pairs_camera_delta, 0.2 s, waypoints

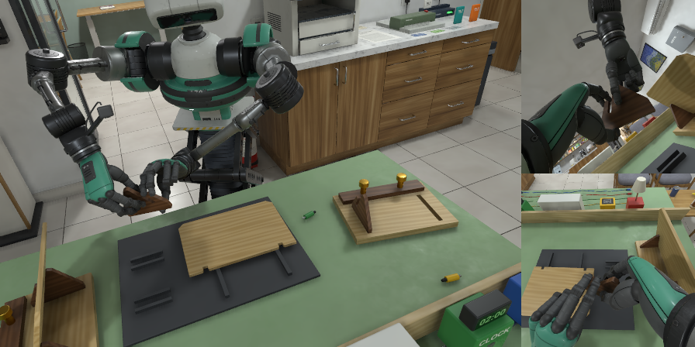R -273 60 800, 56 48 68, 8 78 -62, 9, tips 15 34 124, 24 58 126, 6 59 125, -10 40 66, -21 39 60. L -237 59 814, 4 79 -62, 21 60 77, 55, tips 14 -12 124, 24 -84 126, 7 -80 125, -10 -43 55, -22 -42 51. Base. Camera 665, -8 -83 -55

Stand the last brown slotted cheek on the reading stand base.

R: position x=+0 y=+0 z=+0 grip=-5 thumb thumb_x=+0 thumb_y=+3 thumb_z=+0 index index_x=+0 index_y=+0 index_z=-1 middle middle_x=+0 middle_y=-5 middle_z=+0 ring ring_x=+0 ring_y=+0 ring_z=-1 little little_x=+0 little_y=+0 little_z=+0 | L: position x=+0 y=+0 z=+0 grip=-15 thumb thumb_x=+1 thumb_y=-14 thumb_z=-2 index index_x=-2 index_y=+10 index_z=+0 middle middle_x=+1 middle_y=+4 middle_z=-1 ring ring_x=+0 ring_y=+0 ring_z=+0 little little_x=+1 little_y=+0 little_z=+1 | base forward=+0 left=+0 turn_left=+0.0
